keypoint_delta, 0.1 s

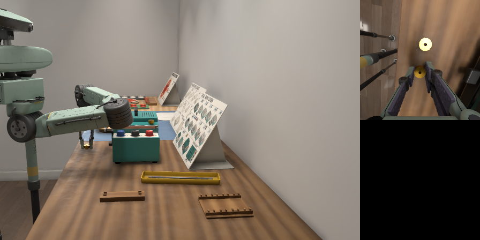R -424 440 1553, 0 100 0, 95 0 32, 24. Base. Camera 473, 0 20 98, 100 -2 0

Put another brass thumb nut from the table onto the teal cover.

R505455497509500492491500509 B500500500
